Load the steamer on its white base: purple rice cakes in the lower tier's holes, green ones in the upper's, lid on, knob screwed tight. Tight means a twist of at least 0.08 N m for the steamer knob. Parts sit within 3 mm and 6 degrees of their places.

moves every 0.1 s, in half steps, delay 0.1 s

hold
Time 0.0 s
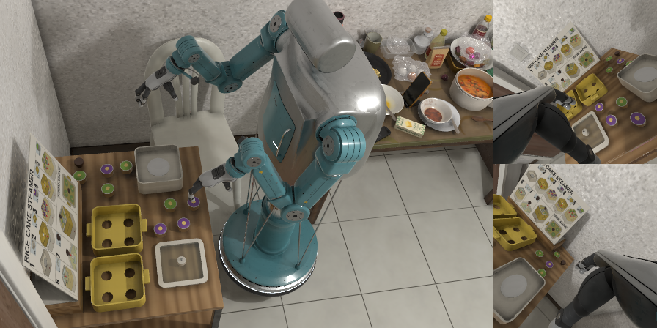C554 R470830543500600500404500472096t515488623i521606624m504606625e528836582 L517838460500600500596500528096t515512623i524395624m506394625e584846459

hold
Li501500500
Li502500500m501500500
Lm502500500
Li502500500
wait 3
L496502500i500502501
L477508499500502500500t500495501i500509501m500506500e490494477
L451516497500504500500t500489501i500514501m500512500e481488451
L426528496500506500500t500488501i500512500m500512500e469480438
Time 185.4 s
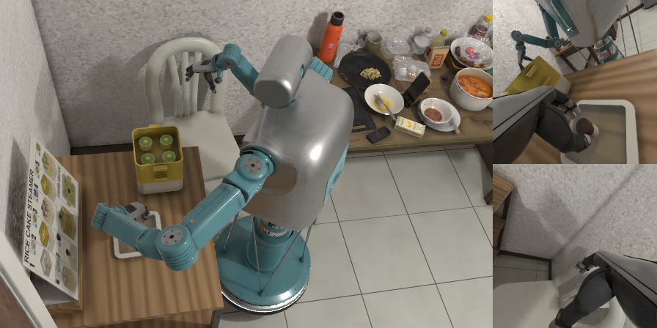C554 R505872604500600500412500547096t515488623i521606624m504606625e578874593 L459888455501600500448500414040t515481624i523426626m506426625e496810400

L500512500i500505500m500505500
L500504500t500496500i500505500m500505500
Lt500496500i500505500m500505500
Lt500496500i500505500m500505500
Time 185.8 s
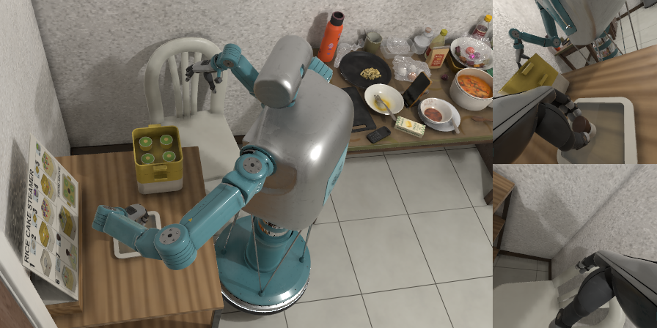C554 R505872604500600500412500547096t515488623i521606624m504606625e578874593 L460889455500600500448500414030t515477624i523432626m506432625e495810400

L500500500t500501500i500501500m500505500
Lt500496499i500502499m500501499
Lt501488497i499506498m500504498
Lt501481495i499509497m500506497
Lt501486497i499507498m500505498
Lt501486497i499507498m500506498
hold
L500494500t501485497i499508498
L501468502
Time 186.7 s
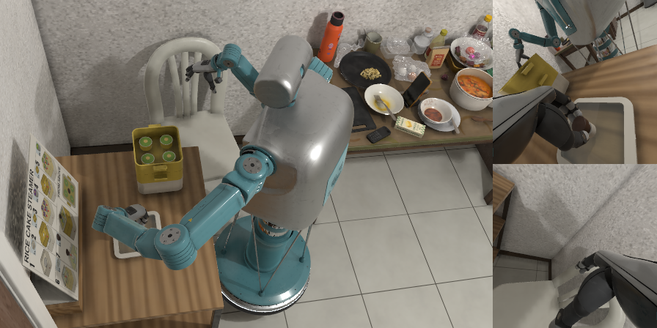C554 R505872604500600500412500547096t515488623i521606624m504606625e578874593 L460889454500600500448500414026t515475624i524434625m506434625e495810400

L500436504t501484496m499507497
L500412506t502482495i499510498m499508497
L501400508t502481495m500509497
L503394514i498510497
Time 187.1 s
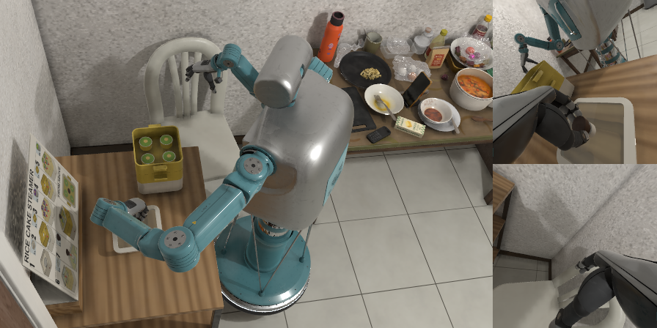C554 R505872604500600500412500547096t515488623i521606624m504606625e578874593 L460878455500600500448500414026t515475624i524434625m506434625e498809397

L505394522i498510497
L505396533
L507398543500502500500
L510404552
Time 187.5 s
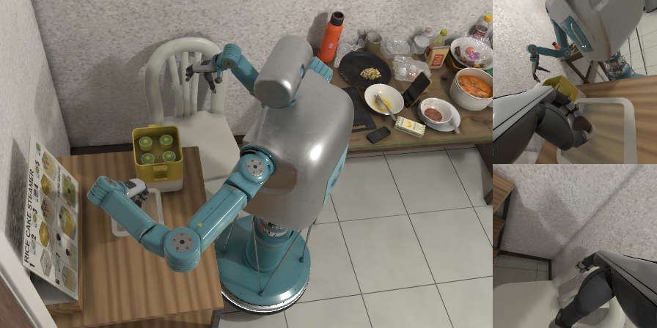C554 R505872604500600500412500547096t515488623i521606624m504606625e578874593 L460852461500600500448500414025t515475624i524434626m507434625e498805398

Re500502500 L513414564e470468527
L514426576
L515440589
L519460598
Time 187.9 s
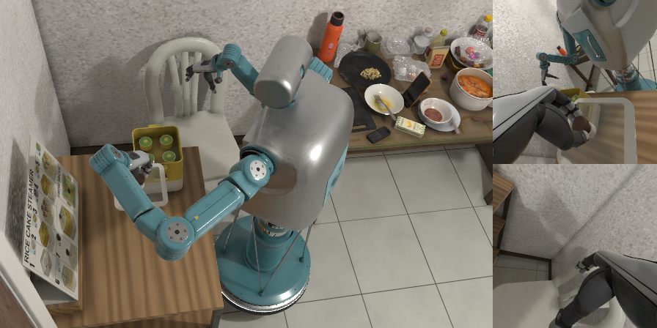C554 R505872604500600500412500547096t515488623i521606624m504606625e578874593 L463835475500600500448499415025t515475624i524434626m507434625e490798405

L518476603
L519492605e458466562
L520508606e459470569
L518520603e463480567
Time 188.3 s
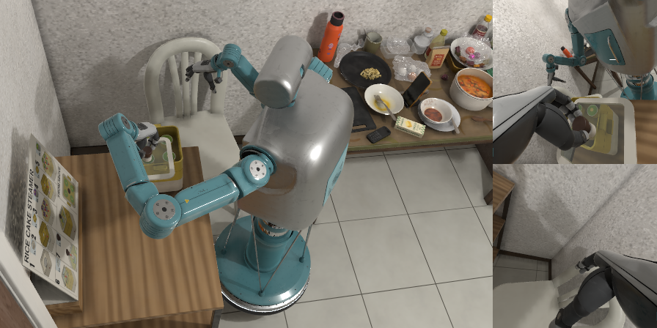C554 R505872604500600500412500547096t515488623i521606624m504606625e577874593 L467831498500600499448499415025t515475624i524434626m507434625e481791418

L517532595e465490568
L512536573e473498556
L510532550502502499500e483502537
L504520526
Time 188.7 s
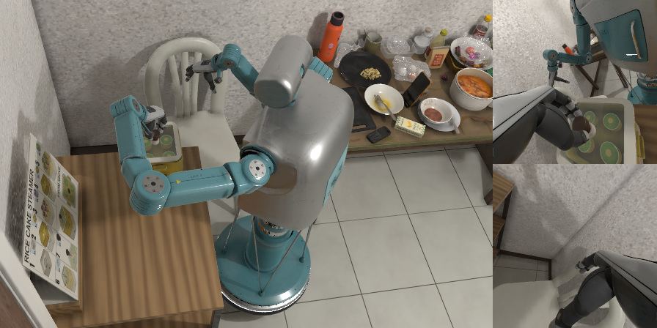C554 R505872604500600500412500547096t515488623i521606624m504606625e578874593 L470837515500600499447499415025t515475624i524434626m507434625e476790429

L502510510
hold
L500500500
hold
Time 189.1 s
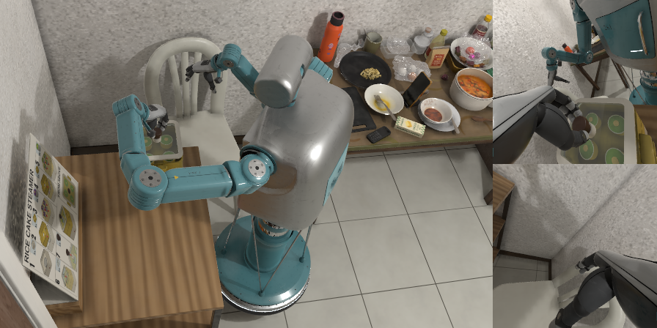C554 R505872604500600500412500547096t515488623i521606624m504606625e578873593 L471840518501600500447500415025t515475624i524434626m507434625e475790431

hold
hold
L499508498500498500500
L501518497
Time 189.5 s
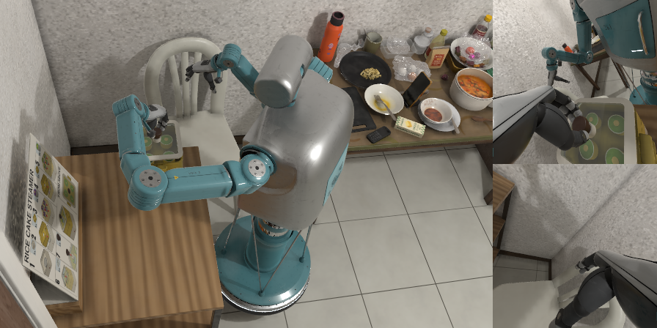C554 R505872604500600500412500547096t515488623i521606624m504606625e578873593 L471840518500600500447500415025t515475624i524434626m507434625e475791431

L501520497499498498500
L500514500
L500510500
L500510500
